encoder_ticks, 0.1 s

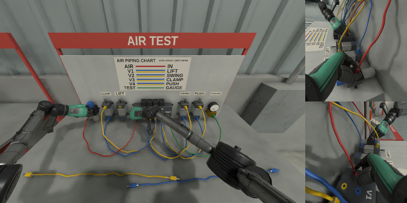R joints 56 6 -59 64 49 -38 -64, 639 103 929, 72 3 -69, -4 100 -1, 5, tips 18 33 124, 17 60 126, 7 46 63, -10 43 56, -22 41 51. L joints 46 38 -7 49 85 -74 -131, 640 419 949, 72 0 -70, 0 100 0, 4, tips 18 -34 124, 16 -61 126, 7 -45 63, -10 -43 56, -22 -42 51. Torso joints 318. Base. Head 0 30. Camera 116 0 1395, 84 0 -54, 0 -100 0
2688,2119,1379,2779,2610,1620,1317,5,18,33,124,17,60,126,7,46,63,-10,43,56,-22,41,51,2576,2482,1968,2604,3011,1210,552,4,18,-34,124,16,-61,126,7,-45,63,-10,-43,56,-22,-42,51,318,0,0,2048,2047,2387

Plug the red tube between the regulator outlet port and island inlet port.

2687,2119,1379,2779,2609,1621,1318,7,18,31,124,17,62,126,7,46,63,-10,43,56,-21,41,51,2576,2481,1968,2603,3012,1211,551,6,18,-32,124,16,-63,126,7,-45,63,-11,-44,56,-21,-41,51,318,0,0,2048,2049,2386
